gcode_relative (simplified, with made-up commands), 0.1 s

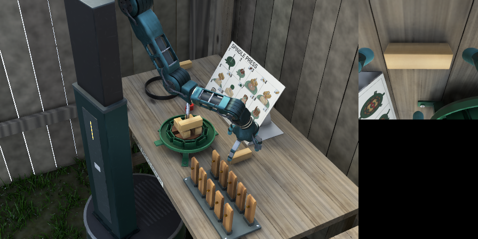R 255 -430 62, 6 25 -97, -73 68 13, 132, tips 0 -75 152, 64 37 153, -65 37 153. Base. Camera -825 -1303 1302, 51 59 -63, 76 -65 1

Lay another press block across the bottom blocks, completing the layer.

G91 G1 X1.2 Y4.7 Z-6.2
